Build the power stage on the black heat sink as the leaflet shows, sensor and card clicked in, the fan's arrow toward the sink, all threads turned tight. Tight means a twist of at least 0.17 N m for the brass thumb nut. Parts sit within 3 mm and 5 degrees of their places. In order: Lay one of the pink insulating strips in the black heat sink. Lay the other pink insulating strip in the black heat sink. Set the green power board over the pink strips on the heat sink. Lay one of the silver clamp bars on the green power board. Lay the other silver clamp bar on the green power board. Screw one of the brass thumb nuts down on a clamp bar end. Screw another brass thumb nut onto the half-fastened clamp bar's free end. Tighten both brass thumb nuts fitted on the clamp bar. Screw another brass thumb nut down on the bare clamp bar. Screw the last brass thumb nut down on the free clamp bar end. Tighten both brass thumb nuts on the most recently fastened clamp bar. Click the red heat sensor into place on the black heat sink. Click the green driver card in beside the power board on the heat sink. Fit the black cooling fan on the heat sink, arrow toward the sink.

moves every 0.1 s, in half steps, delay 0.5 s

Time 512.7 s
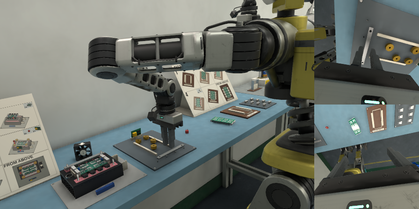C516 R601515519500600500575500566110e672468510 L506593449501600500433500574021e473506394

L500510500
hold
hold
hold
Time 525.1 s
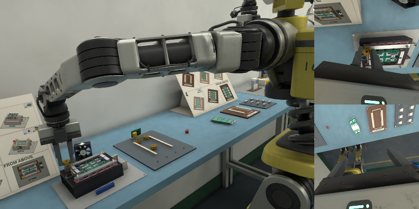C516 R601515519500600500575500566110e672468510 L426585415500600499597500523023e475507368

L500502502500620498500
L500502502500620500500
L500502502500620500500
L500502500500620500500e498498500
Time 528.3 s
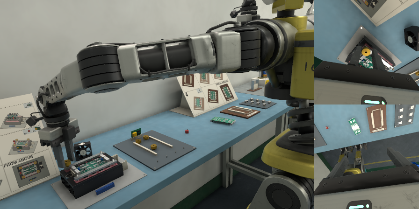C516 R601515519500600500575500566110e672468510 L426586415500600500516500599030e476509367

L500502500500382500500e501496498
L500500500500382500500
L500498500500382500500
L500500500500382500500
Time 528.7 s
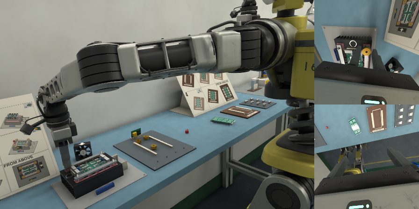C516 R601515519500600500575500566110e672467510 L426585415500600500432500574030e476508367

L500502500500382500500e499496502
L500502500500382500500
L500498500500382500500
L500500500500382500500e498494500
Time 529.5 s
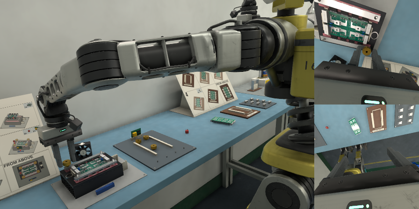C516 R601515519500600500575500566110e672467510 L426585415500600500443500418030e476508367

L500500500500382500500e500496500
L500500502500382500500
L500500502500382500500
L502500500500382500500e500496498
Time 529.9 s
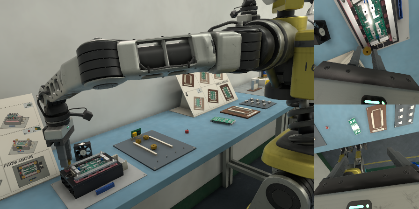C516 R601515519500600500575500566110e672468510 L426585415500600499529500404030e476508368

L500500498500382502500
L500500500500390502500
L500500500500432500500
L500500500500476500500
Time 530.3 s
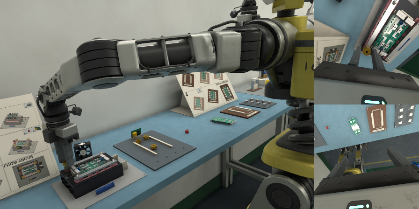C516 R601515519500600500575500566110e672468510 L426585415500600499593499463030e475508368

hold
hold
L500500500500552500480e498496500
L500500500500600500500
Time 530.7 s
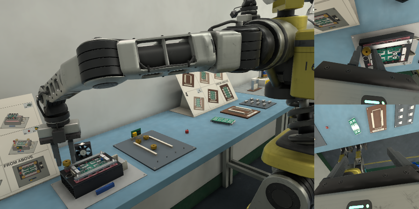C516 R601515519500600500575500566110e672468510 L426585415500600500590500543030e475507368

L500500500500616500500
L500500500500618500500e498498500
L500500500500618500500
L500500500500618500500
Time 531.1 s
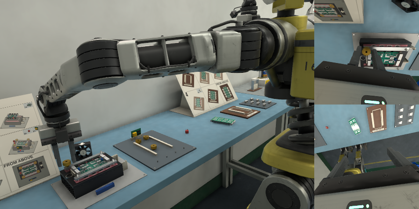C516 R601515519500600500575500566110e672468510 L426585415500600500590500543030e475507368

L500500500500618500500
L500500500500618500500
Re500502500 L500500500500618500500e499498502
L500500500500618500500
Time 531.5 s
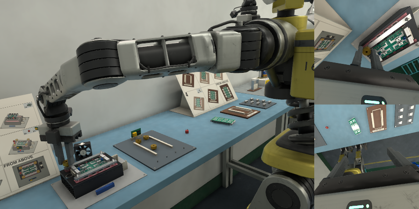C516 R601515519500600500575500566110e672467510 L426585415500600500591500457023e476507368

L500500500500618500500
L500500500498618500500
L500500500500618500500e497496503
L500500500500620500500
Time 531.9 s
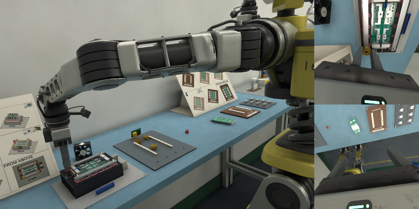C516 R601515519500600500575500566110e672468510 L426585415500600500523500403023e476507367

L500500502500620500500
L500500502500618500500
L500500500500618500500
L500500500500618500500e500498500
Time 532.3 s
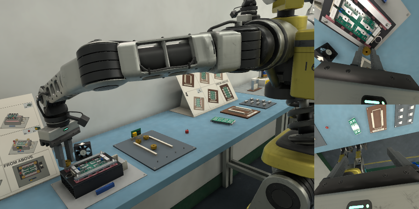C516 R601515519500600500575500566110e672468510 L426585415500600500439500421023e476508367

L500500500500618500500
L500500502500618500500
L500500502500618500500
L500500502500618500500e500498500
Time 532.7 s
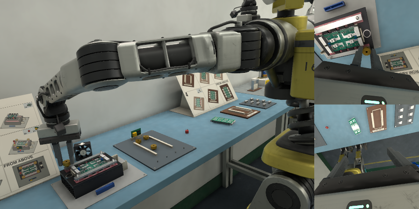C516 R601515519500600500575500566110e672468510 L426586415500600500400500499023e476509367

L500500500500618500500
L500500500500618500500
L500500500500618500500
L500500500500610500500e500500500
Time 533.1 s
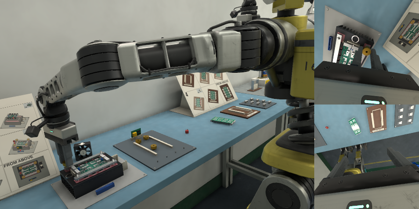C516 R601515519500600500575500566110e672468510 L426586415500600500437500578023e476509367

L500500500500568500500
L500500502500524500500
hold
hold
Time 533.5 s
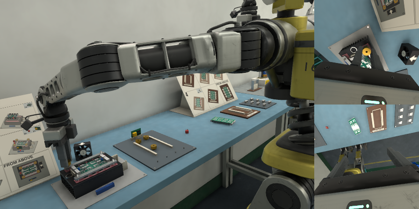C516 R601515519500600500575500566110e672468510 L426586415500600500522500598023e476509367

L500500500500450500510
L500500500500400500508
L500500500500384500500e501494498
L500500500500382500500
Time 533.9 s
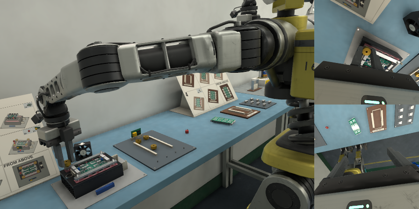C516 R601515519500600500575500566110e672468510 L426586415500600500559500580023e476509367

L500500500500382500500
L500500498500382500500
L500500500500382500500e497494503
L500500500500382500500
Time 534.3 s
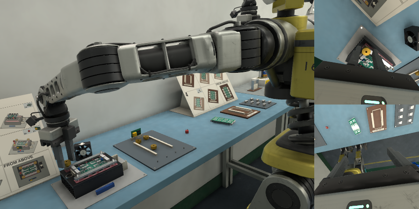C516 R601515519500600500575500566110e672468510 L426586415500600500516500599031e476509367

L500498500500382500500
L500500498500382500500
L500500500500382500500e500496500
L500500500500382500500
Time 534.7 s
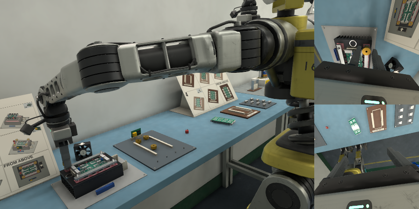C516 R601515519500600500575500566110e672468510 L426585415500600501441500581031e476509367

L500500500500382500500
L500502500500382498500
L500500500500382500500e499496502
L500500500500382500500
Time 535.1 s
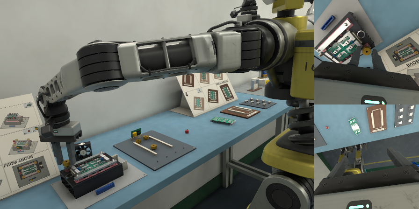C516 R601515519500600500575500566110e672468510 L426585415500600501400500505031e476509367

L500498500500382500500
L500500500500382500500e500496500
L500500500500382500500
L500500500500382500500
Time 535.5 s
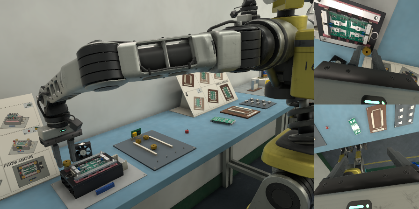C516 R601515519500600500575500566110e672468510 L426586415500600500434500425031e476508367

L500502500500382500500e500496500
L500500500500382502500
L500498500500382502500
L500500500500382500500e498496500
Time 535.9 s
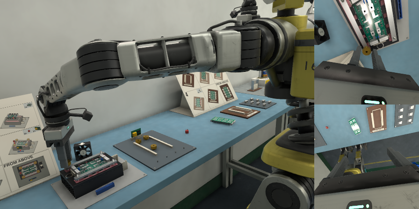C516 R601515519500600500575500566110e672468510 L426585415500600500529500404031e475508368

L500500500500382500500
L500500500500390500500
L500500500500432500500
L500500500500476500500
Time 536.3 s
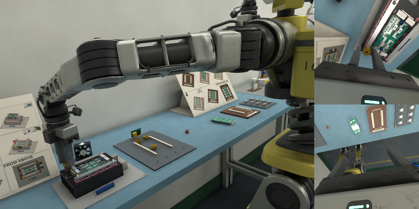C516 R601515519500600500575500566110e672468510 L426585415500600500593500463031e476507368

hold
hold
hold
hold
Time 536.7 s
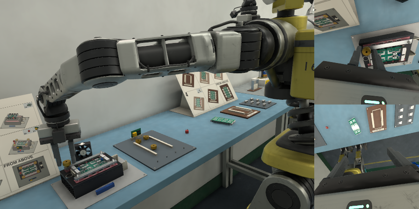C516 R601515519500600500575500566110e672468510 L426586415500600500590500543031e475507368

hold
L501500498
hold
L500500500
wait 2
L500500500500550500480
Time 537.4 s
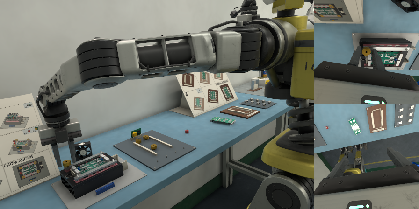C516 R601515519500600500575500566110e672468510 L426586415500600500588500547031e475507368

L500500500500600500500e500496498
L500500500500616500500
L500500500500618500500
L500500500500618500500
L500500500500618500500e500498498
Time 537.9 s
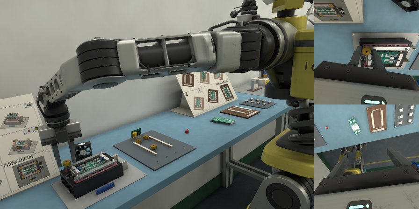C516 R601515519500600500575500566110e672468510 L426586415500600500594500533023e475507368

L500500500500618498500
L500500500500618498500
L502500500500618500500
L502500500500618500500e500500498
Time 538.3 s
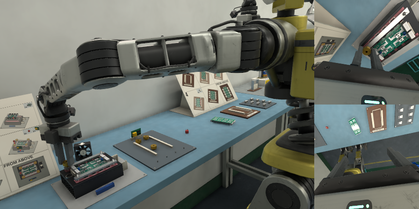C516 R601515519500600500575500566110e672468510 L426586415500600500585500447023e476508367

L502500500500618500500
L502500500500618500500
L502500500500618500500e498498500
L502500500498618500500
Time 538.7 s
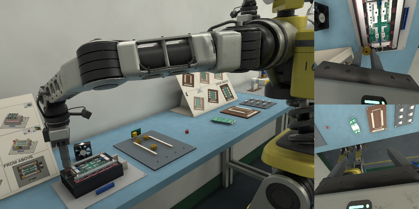C516 R601515519500600500575500566110e672468510 L426586415500600500512500401023e476508367

L502500500498618500500
L502500500500618500500
L502500500500618500500
L500500500498618500500e497498505
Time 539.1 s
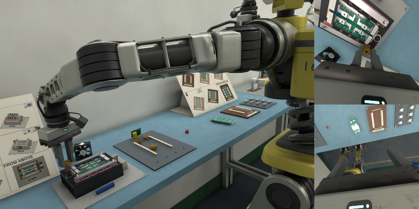C516 R601515519500600500575500566110e672468510 L426586415499600501438500421023e476508367

L500500500498618500500
L500500500500618500500
L500500500500618500500
L500500500500620500500e500498500
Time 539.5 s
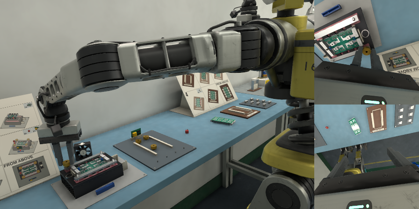C516 R601515519500600500575500566110e672468510 L426586415500600501401500510023e476509367

L500500500500620500500
L500500500500618500500
L500500500500618500500
L500500500500610500500e499496502
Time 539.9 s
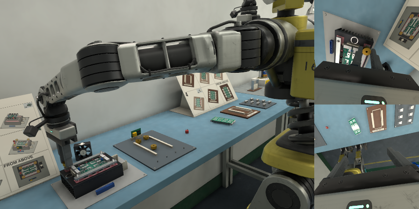C516 R601515519500600500575500566110e672468510 L426586415500600501446500584023e476509367

L500500500500568500500
hold
L500500500500504500500
hold
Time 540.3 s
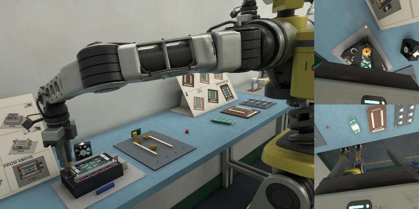C516 R601515519500600500575500566110e672468510 L426586415500600500533500594023e476509367

hold
L500500500500450500510
L500500500500400500508
L500500500500382500500
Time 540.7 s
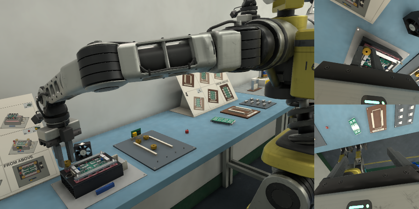C516 R601515519500600500575500566110e672468510 L426586415500600500559500581023e476509367

L500500500500382500500e498496500
L500500500500382500500
L500500502500382500500
L502500500500382500500
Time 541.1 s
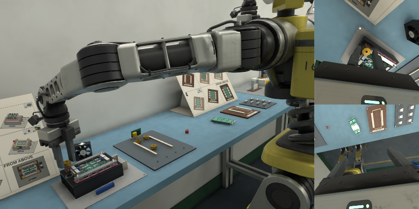C516 R601515519500600500575500566110e672468510 L426586415500600500527499596031e476509367

L500500498500382500500e497492503
L500500498500382498500
L499500502500382500500
L500502500500382500500
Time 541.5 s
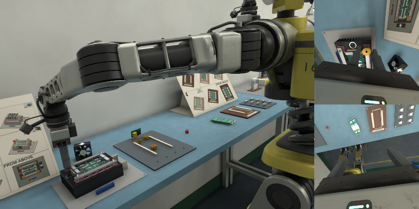C516 R601515519500600500575500566110e672468510 L426586415500600501441499581031e476509367

L500500500500382500500
L500498500500382500500
L500500500500382500500e500494500
L500500500500382500500
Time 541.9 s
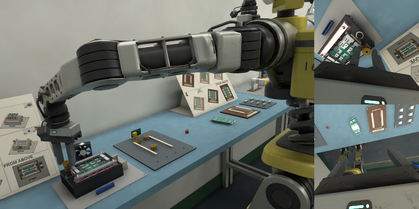C516 R601515519500600500575500566110e672468510 L426586415500600500400500504031e476508367

L500500500500382500500
L502500500500382500500
L500500500500382500500e500494500
L500500500500382500500
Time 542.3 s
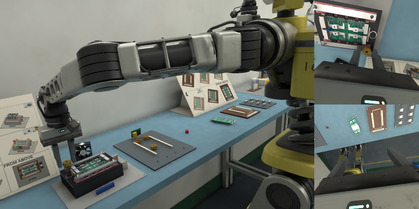C516 R601515519500600500575500566110e672468510 L426586415500600500434500425031e476508367

L500500500500382500500
L500500500500382500500
L500500500500382500500e500494500
L500500500500382500500
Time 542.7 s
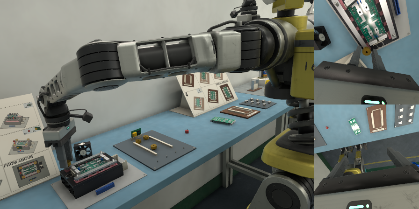C516 R601515519500600500575500566110e672468510 L426586415500600499518500402031e476508367

L500500500500382502500
Re500502500 L500500498500382502500e500496500
L500500500500390500500
L500500502500432500500
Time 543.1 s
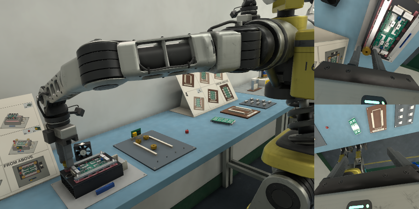C516 R601515519500600500575500566110e672468510 L426586415500600499588499453031e475507368

L500500500500476500500
hold
hold
L500500500500552500480
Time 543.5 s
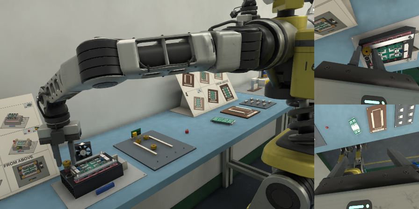C516 R601515519500600500575500566110e672468510 L426586415500600500593500538031e475507368

L500500500500600500500
L500500500500616500500e500498498
L500500500500618500500
L500500500500618500500
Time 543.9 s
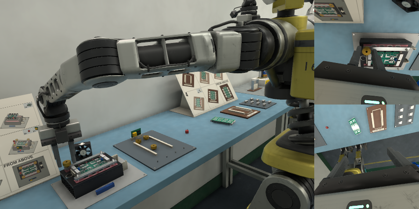C516 R601515519500600500575500566110e672468510 L426586415500600500588500547031e475507368

L500500500500618500500
L500500500500618500500e498500500
L500500500500618500500
L500500500500620500500
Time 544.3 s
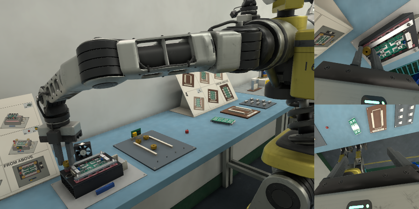C516 R601515519500600500575500566110e672468510 L426586415500600500598500479023e475507368

L500500500500620500500
L500500500500618500500e498496500
L500500500500618500500
L500500500500618500500
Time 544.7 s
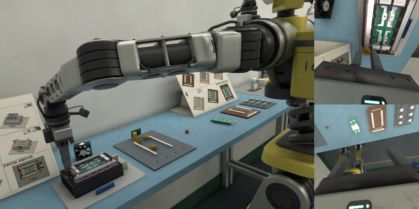C516 R601515519500600500575500566110e672468510 L426586415500600500534500406023e476508367

L500500500500618500500
L500500500500618500500
L500500500500618500500e500496500
L500500500500618500500
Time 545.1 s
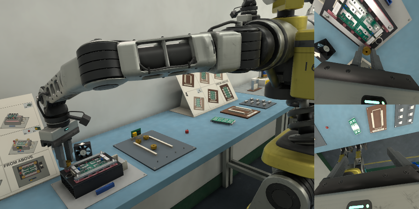C516 R601515519500600500575500566110e672468510 L426586415500600500447500415023e476508367

L500500500500618500500
L500500500500618500500
L500500500500618500500e500498500
L500500500500618500500
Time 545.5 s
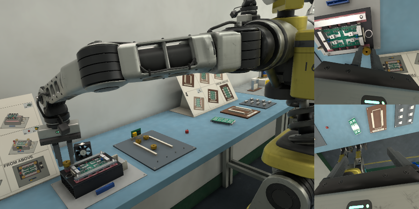C516 R601515519500600500575500566110e672468510 L426586415500600501401500488023e476508367

L500500500500618500500
L500500500500618500500
L500500500500618500500e500498500
L500500500500618500500
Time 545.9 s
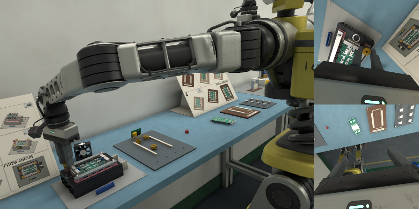C516 R601515519500600500575500566110e672468510 L426586415500600500429500570023e476509367

L500500500500610500500
L500500500500568500500
L500500500500524500500
hold
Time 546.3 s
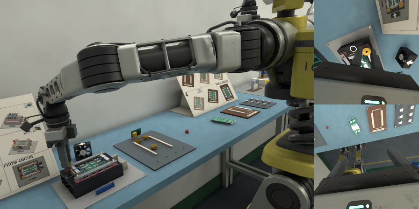C516 R601515519500600500575500566110e672468510 L426586415501600500511500599023e476509367

hold
L500500500500500500510
L500500500500500500508
hold
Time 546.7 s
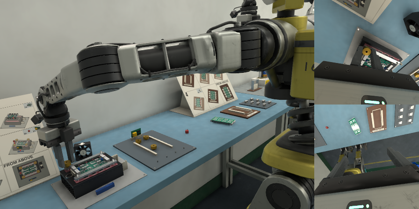C516 R601515519500600500575500566110e672468510 L426586415500600500559500580023e476509367

hold
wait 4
L502496500500498500500
L502478501500490500500
L508458506500478500500
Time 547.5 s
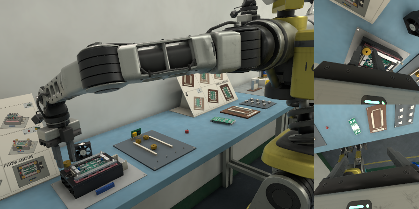C516 R601515519500600500575500566110e672468510 L426586415500600500560500580031e476509367

L537454524500466500500
L568464545500458500500e505482485
Re500494500 L588478559500452500500e501484496
L596490565500448500500
L598498567500448500500
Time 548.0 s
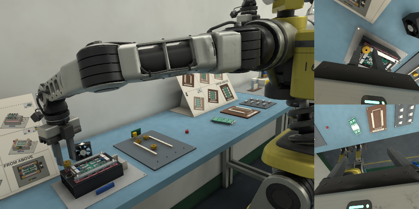C516 R601515519500600500575500566110e672468510 L427581415500600500553500585031e476508366

L598500567500448498500
Re500500498 L601500568501446498500e488496538
L599500569502446500500e488494546
L598502567500446500500e487498559
